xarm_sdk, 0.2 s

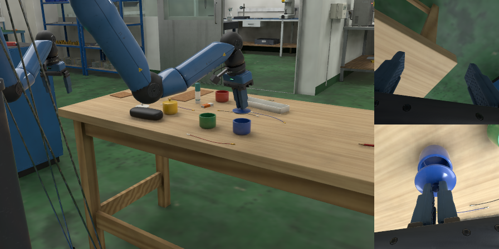R 533 -490 109, 24 -10 -97, 37 93 0, 10. L 463 335 107, 18 4 -98, -23 97 0, 94. Base. Camera -650 -924 451, 83 46 -31, 48 -88 -3
right.set_servo_cartesian([533.0, -489.7, 109.1, 180.0, 15.0, 158.1])
right.set_gripper_position(93)
left.set_servo_cartesian([462.5, 335.1, 106.6, -179.8, 10.4, -166.5])
left.set_gripper_position(850)
base.move(0.0, 0.0, 0.0)

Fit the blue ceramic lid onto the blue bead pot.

right.set_servo_cartesian([536.3, -490.5, 91.9, 180.0, 15.1, 158.1])
right.set_gripper_position(3)
left.set_servo_cartesian([462.5, 335.3, 106.7, -179.8, 10.4, -166.5])
